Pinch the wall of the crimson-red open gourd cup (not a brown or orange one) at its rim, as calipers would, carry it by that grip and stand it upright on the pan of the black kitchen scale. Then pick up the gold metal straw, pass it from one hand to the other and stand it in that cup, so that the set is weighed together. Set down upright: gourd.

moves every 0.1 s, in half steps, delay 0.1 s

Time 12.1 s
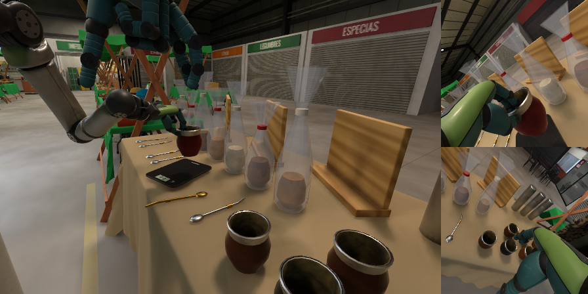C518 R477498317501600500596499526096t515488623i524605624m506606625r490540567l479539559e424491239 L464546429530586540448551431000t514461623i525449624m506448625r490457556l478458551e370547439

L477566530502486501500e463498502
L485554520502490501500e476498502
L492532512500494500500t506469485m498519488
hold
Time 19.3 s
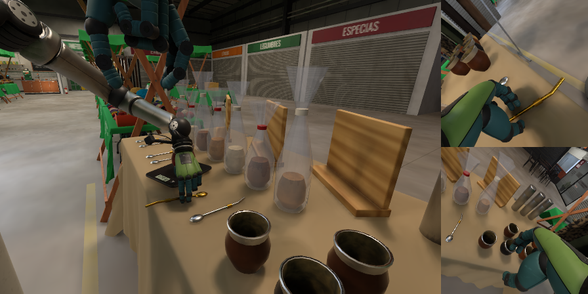C518 R477498317501600500596499526043t515518624i524575626m506577625r490540567l479539559e424491239 L472588397500600500465500594026t515474624i524434625m507433625r490460566l478461560e399518464

Rt500501500i500499500m500499500 Lt500491498i499504499m500505498r500500498l501499498
Ri500501500 Lt501484496i499509498m499509497r500500497
Ri500502500 Lt502480494i499510498m499509497l501499497
Lr500500497l501500497
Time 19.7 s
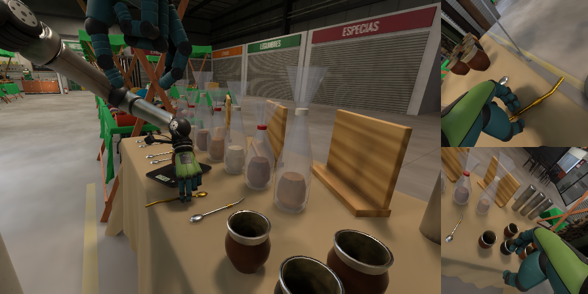C518 R477498317501600500596499526039t515519624i524573625m506574625r490540566l479539559e424491239 L472588398500600501465499594019t515471624i523437624m506438624r490460564l479460558e399518465

R497500508501498498500 Lt501487496i500505499m500506499r500500497
R492500518503494499500 L498506499l500500498
R487502525503490497500 L498494499t501487496i500506499m500506498r500500497l500500498
R485502531504488495500 L498480499t501486495m500507497l500500498
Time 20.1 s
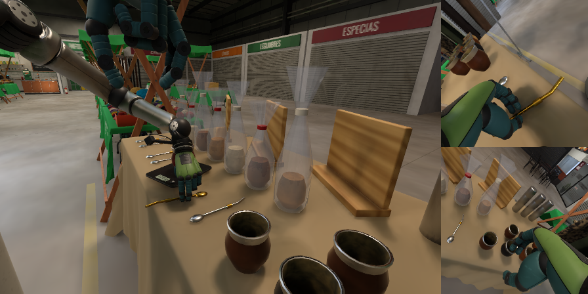C518 R476498318501600501596498528040t515519624i524574625m506575625r490540566l479539559e424492240 L472588397500600500466500594010t516465622i523441624m506441624r490460561l479460555e399518464

R481500538504486495500 L499460502494494500500t501485495i499508497m500508497r500499497l500499498
R478500545506484496500 L498448506482486502500
R475502548506482494500 L495448509476478502500
R475502548506482494500 L493454508473476504500r500499498l500499498
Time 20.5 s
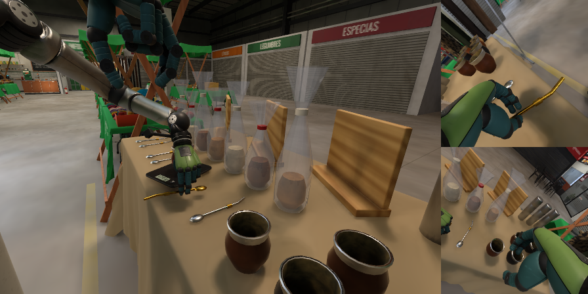C518 R472499327505600505592494538040t515519624i524574625m506575625r490540566l479539559e425494243 L471581397500600494461505592009t516465623i524441624m507441624r490459558l478459553e396515468

R476502551506482494500 L493460508473476504500
R477502549506484494500 L490462509473476504500
R475500548506482494500 L488462511472476503500r500498499
R475500548506482494500e505508516 L488464511472474503500
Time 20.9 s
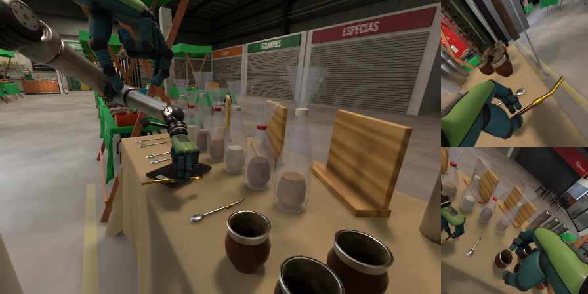C518 R467499337508599510587488549040t515519624i524574625m506575625r490540566l479539559e427497247 L470572398500597477446520582009t516465623i524441624m507441624r490459556l478458551e389511474

R477502549506482494500e507508517 L486466510473476504500
R477502549508482494500 L485466512473476504500
R476502551508482494500 L483468513472474503500
R474502550507482492500 L481470512472476503500
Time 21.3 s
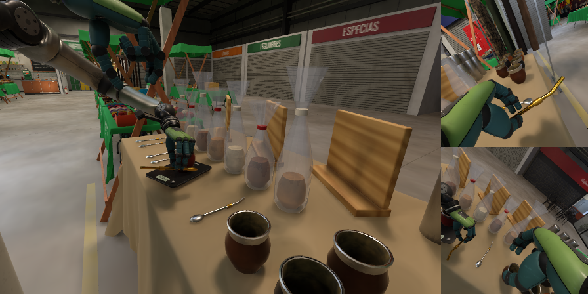C518 R461499349512598517577481560040t515519624i524574625m506575625r490540566l479539559e428499251 L467563400505589455430535562009t516465623i524441624m507441624r490457556l478458551e379506478

R475502548507482492500 L478470514472476503500
R477502549506482494500 L479470512473476504500
R477502549506482494500 L476470513473476504500
R477502549506482494500 L476470515472476503500
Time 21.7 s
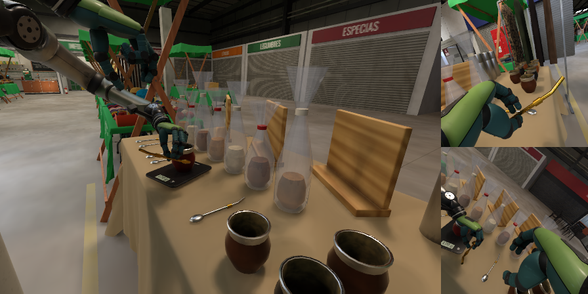C518 R456500360514596523567473569040t515519624i524574625m506575625r490540566l479539559e430502257 L463555402513578439420544539009t516465623i524441624m507441624r490457556l478458551e367506480

R475502548506482494500 L474472514472474503500t502485495i498507498m499509496e424522480
R477502549506482494500 L472474514472474503500
R477502549506482494500 L472474514473476504500
R474502550506482494500 L471474516473476504500
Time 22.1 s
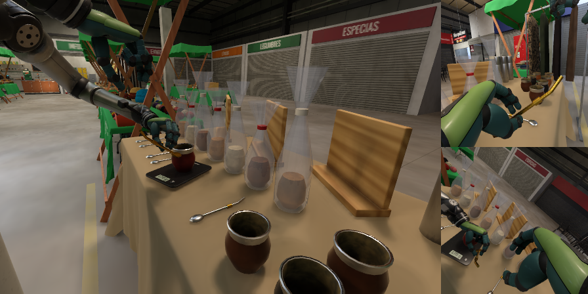C518 R451500372515594530555467577040t515519624i524574625m506575625r490540566l479539559e431504263 L457548405524564427413548513009t516465623i523441625m506441624r490457556l478458551e350511475

R476502551508482494500 L471474516472476503500e418534449
R477502549508482494500 L470472513472476503500e421534441
R478502545506484494500 L471472511473476504500e426530439
R478500545506484494500 L472474514473476504500
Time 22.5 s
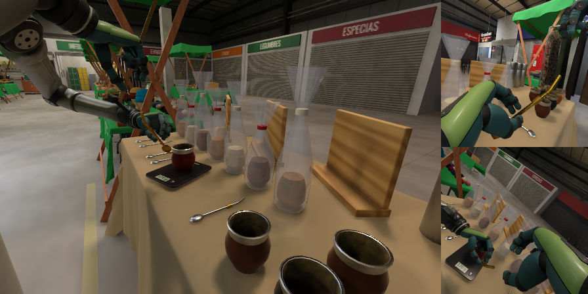C518 R445500383515592536543461582040t515519624i524574625m506575625r490540566l479539559e432507270 L451542408537549421412546487009t516465623i523441625m506442624r490457556l478458551e333517465

R483500538506486494500 L472474514472476501500
R486502529504490495500 L473476512474476502500
R488502523503492497500 L478480507478480503500
R489500520503492497500 L485486506485488501500e470510458
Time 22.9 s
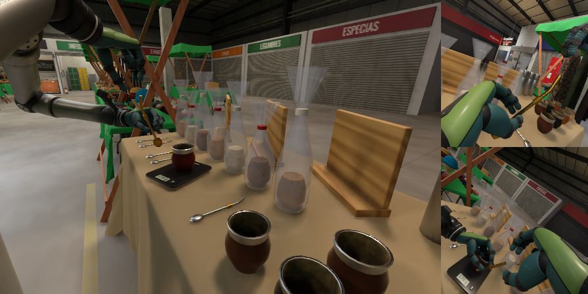C518 R442500391515590541532456584040t515519624i524574625m506575625r490540566l479539559e432508275 L446536411551534421416539462009t516465623i523441625m506442624r490457556l478458551e318521452

R495500513 L492492504492494499500
hold
hold
hold
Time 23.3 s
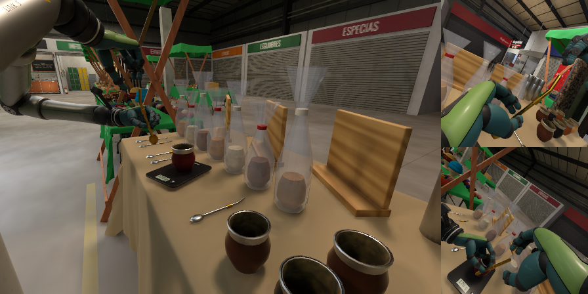C518 R440500394515589543529455584040t515519624i524574625m506575625r490540566l479539559e432508277 L444533412556528422418535454009t516465623i523441625m506442624r490457556l478458551e314523446

R506516513497498503500t500502500i500499500m500498500 Lt500485495i499508497
R514534526496498507500t500505500i500496500m500495500
R514550534496498507500t500505500
R508560532496498505500t500505500i500496500m500495500
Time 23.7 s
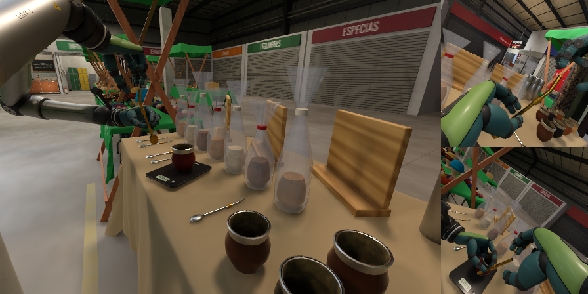C518 R442504397512590541529457585037t515521624i524573625m506573625r490540566l479539559e432509280 L444533412556528422418535455009t516465623i523441624m506442624r490457556l478458551e314523446

R504556525t500504500i500496500m500495500
R501540515t500504500i500496500m500495500
R500520506500500500500t500504500i500496500m500495500
R499506502t500504500i500496500m500495500
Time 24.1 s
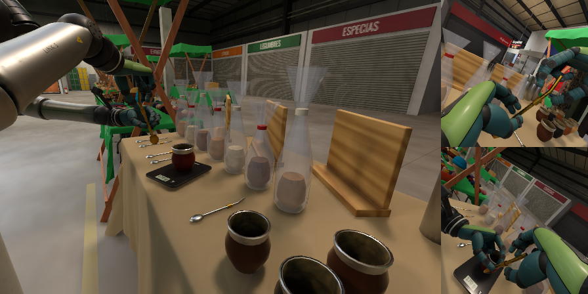C518 R443515403510591540529459586025t515526624i524568625m506566625r490540566l479539559e430513283 L444533412556528422418535455009t516465623i523441624m506442624r490457556l478458551e314523446

Rt500504500i500496500m500495500
Rt500504500i500496500m500495500
Rt500504500i500496500m500495500
Rt499504500i500496500m500495500
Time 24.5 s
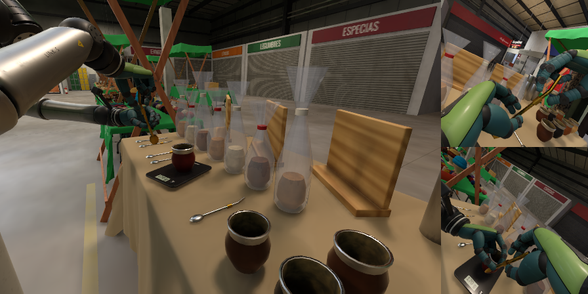C518 R443516403509591540529459587015t516531624i524563625m506560625r490540566l479539559e430514283 L444533412556528422418535455009t516465623i523441624m506442624r490457556l478458551e314523446

Rt499500500i500496500m500495500
Ri500496500m500500499
Ri500495500
Ri500495500
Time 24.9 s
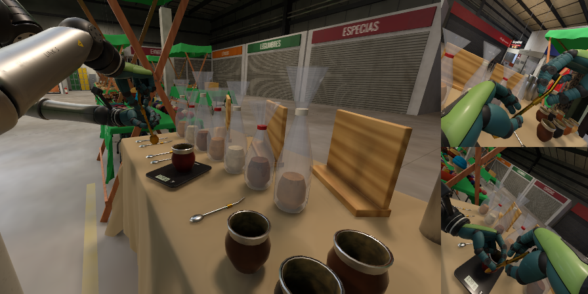C518 R443516403509591540529459587011t515531625i524558625m506557626r490540566l479539559e430514283 L444533412556528422418535455009t516465623i523441624m506442624r490457556l478458551e314523446

Ri500495500
Rt500503499i500497500
Rt501510498i499498499m500497499r500501499l500501499
Rt502514496i499497498m500495498r500500497l500500497
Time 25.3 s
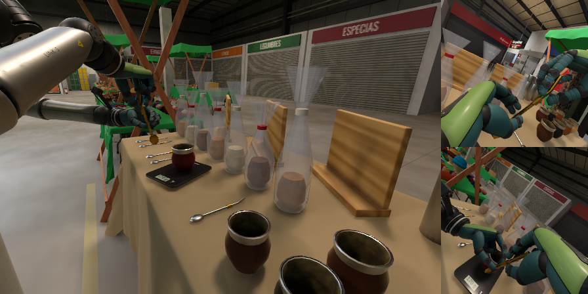C518 R443516403509591540529459587009t515531625i524553626m506558625r490540566l479539559e430514283 L444533412556528422418535455009t516465623i523441624m506442624r490457556l478458551e314523446

Rt502514496i498495498m500494498l501500497
Rt501513496i498494497m500493497r500500497l501500497
Rt501513496i498493497r500500497l501501498
Rr500500497l500500498
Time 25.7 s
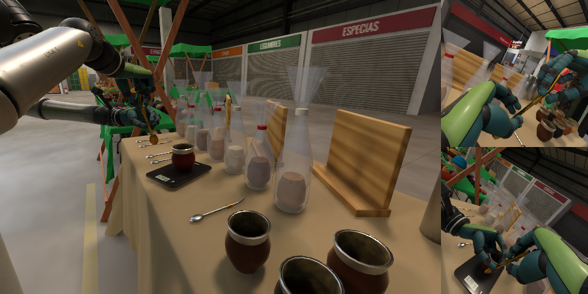C518 R443516403509591540529459587006t515534624i523554625m506558625r490540563l479539556e430514283 L444533412556528422418535455009t516465623i523441624m506442624r490457556l478458551e314523446

Rr500500497l500500498
Lt499489496i500505498m500506497
Rr500501497l500501498 Lt500496499i500502500m500502499
Lt500501500i500499500m500499500
L497500501t500501500m500499500
Rr500501498l500501499 L497498503t500502500i500498500m500498500
L496498505t500502500i500498500m500498500
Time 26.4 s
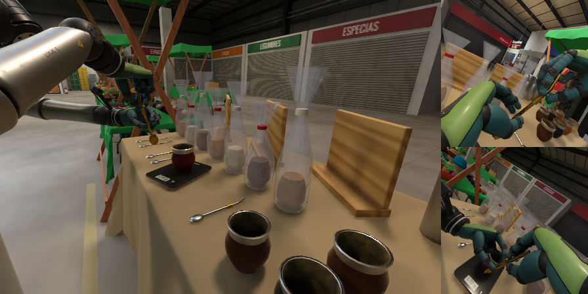C518 R443516403509591540529459587006t515534624i523554625m506558625r490540558l479540552e430514283 L444533412556528422418535455012t516467624i523439625m506441624r490457556l478458551e314523446

L492496510t500506500i500494500m500493500r500501501l500501501
Rm499493497r499501499l500501499 L483492524t499507500i500493500m500492500r500501502
R501500503 L472486537t499506501m500493501r500502506l500501504e472484484
R512500515503500499500 L458484543i501497501m500496501r500501504l501501503e459486460
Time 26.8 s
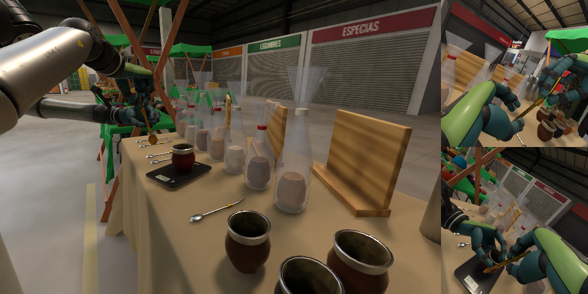C518 R443516403509591540529459587006t515534624i523554625m506558625r490541556l478541551e430514283 L442532415556528422418535455023t516472624i523434625m506434624r490458557l478459551e312521445

R523502531506500496500 L447484539i501498501r500503505l501501506e454492442
R536502550511500493500e506494532 L451490525t500501500r500502503e462500438
R546504564515500493500e516472535 L464496511m500499500r500501503l500501504e476506445
R548502569515500493500t501514496m500492497r500501500e524456536 L482500502r500500502l500500502e488506468
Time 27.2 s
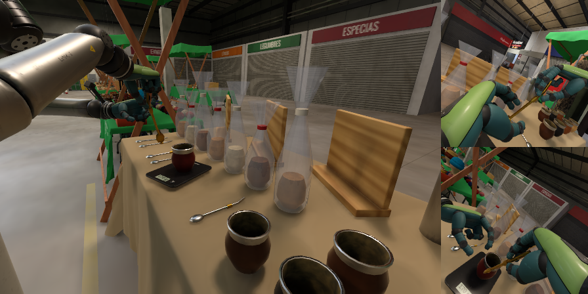C518 R446516408511590542528456585006t515535624i523554625m505557625r490542556l478542551e430513288 L432529422556528422418535455030t515476625i524430626m506431625r490460562l479461556e303519434

R547502567515500493500t501516495i499492497m500491496e523452538 Le497502490
R536502550513500494500t502518494e517460529 Lr500499501
R525500532508500496500t502518493i498491497m500490495e512470519 Lr500499501
R513498517505500498500e507484511
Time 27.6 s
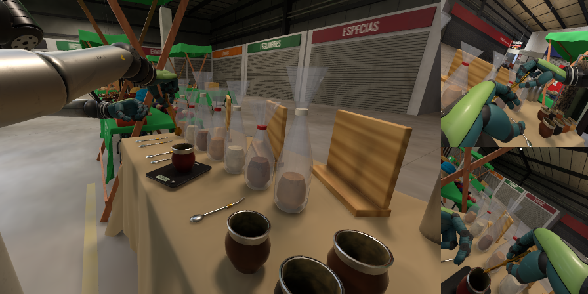C518 R457517424516584552525445580005t515535624i524553625m505557625r490543556l478542551e435503295 L429529423556528422418535455031t515476624i524430626m506430625r490461565l478461559e301520430

R504500506t501512496i498495498m500492496 Lr500500501
hold
hold
R499520504492500504500e506482506
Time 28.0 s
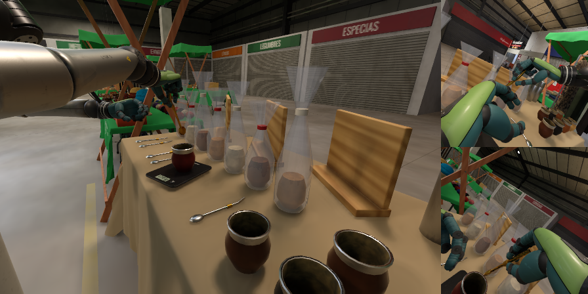C518 R459517426517582554525443579005t515535624i523553625m506557625r490543556l478542551e436501297 L429529423556528422418535455031t515476624i524430626m506430625r490460566l478461559e301520430

R499542510487498506500e507478515
R503562516492498506500e497500522
R504576518e487522525
R504582520498500499500
